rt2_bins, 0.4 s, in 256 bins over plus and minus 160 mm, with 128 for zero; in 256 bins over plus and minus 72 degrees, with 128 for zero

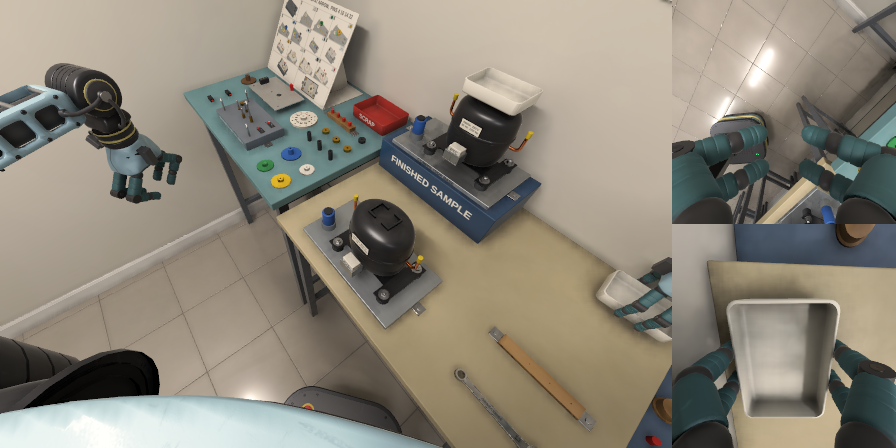R 472 -569 826, 0 0 -100, -79 61 0, 85, tips 19 -51 131, 19 50 132, -19 50 132, -19 -51 132. L 435 479 961, 0 0 -100, 99 -11 0, 28, tips 19 22 109, 19 -22 109, -19 -22 109, -19 22 108. Base. Camera 125 16 1393, 58 13 -80, 22 -97 0

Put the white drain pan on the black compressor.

0 128 128 154 128 128 128 95 128 128 128 128 128 128 128 128 128 128 128 128 128 128 128 128 128 128 191 128 128 128 128 128 128 128 128 128 128 128 128 128 128 128
